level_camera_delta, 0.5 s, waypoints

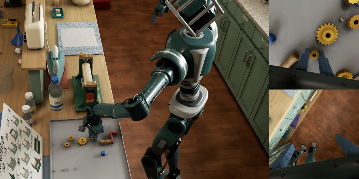R 238 1093 1953, -23 96 12, 50 1 87, 110. L -87 1405 1233, 0 100 0, -65 0 76, 24. Base. Camera 2286, 6 65 76, 100 -9 0

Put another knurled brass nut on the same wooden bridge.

R500500500 L489348600500432501490 B500500500
